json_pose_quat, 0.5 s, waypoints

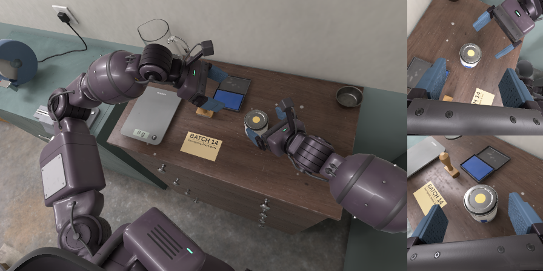R 663 -106 1074, 50 74 -46, 83 -56 -1, 94. L 669 24 1180, 20 -74 -64, -97 -25 0, 82. Camera 334 -170 1713, 34 31 -89, 36 -92 -18
{"right": {"position": [0.663, -0.106, 1.074], "rotation": [0.248, -0.756, -0.396, -0.459], "gripper": 0.094}, "left": {"position": [0.669, 0.024, 1.180], "rotation": [0.257, 0.717, -0.555, 0.335], "gripper": 0.082}}

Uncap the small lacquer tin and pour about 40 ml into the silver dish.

{"right": {"position": [0.685, -0.085, 1.009], "rotation": [0.284, -0.713, -0.373, -0.520]}, "left": {"position": [0.669, 0.023, 1.179]}}
